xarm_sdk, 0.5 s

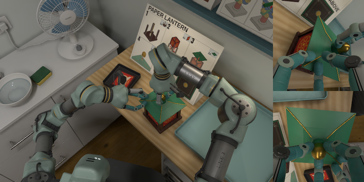R 506 -59 161, -1 0 -100, -43 90 0, 20, tips 0 -18 146, 16 9 146, -16 10 146. L 497 16 138, 39 -76 -52, 23 -46 86, 14, tips 0 15 146, 13 -8 146, -13 -7 147. Base. Camera -32 -168 1033, 52 21 -83, 26 -96 -8
right.set_servo_cartesian([505.5, -59.3, 160.6, -179.9, -0.4, -154.7])
right.set_gripper_position(122)
right.move_thumb(0.0, -17.8, 145.6)
right.move_index(15.9, 9.3, 146.2)
right.move_middle(-15.6, 9.5, 145.7)
left.set_servo_cartesian([496.8, 15.9, 137.8, 121.1, -0.2, 26.9])
left.set_gripper_position(83)
left.move_thumb(0.0, 15.1, 146.4)
left.move_index(13.0, -7.5, 146.3)
left.move_middle(-12.7, -7.3, 146.8)
base.move(0.0, 0.0, 0.0)

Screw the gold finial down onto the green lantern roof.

right.set_servo_cartesian([506.3, -59.1, 162.5, -179.9, -0.3, -154.9])
right.set_gripper_position(153)
right.move_thumb(0.0, -21.2, 145.9)
right.move_index(18.8, 10.5, 146.6)
right.move_middle(-18.3, 11.1, 146.1)
left.set_servo_cartesian([490.4, 28.1, 160.5, 125.5, -2.9, 26.8])
left.set_gripper_position(314)
left.move_thumb(0.0, 31.1, 146.4)
left.move_index(26.9, -15.5, 146.3)
left.move_middle(-34.8, -34.9, 146.4)
base.move(-0.1, 0.1, 0.0)
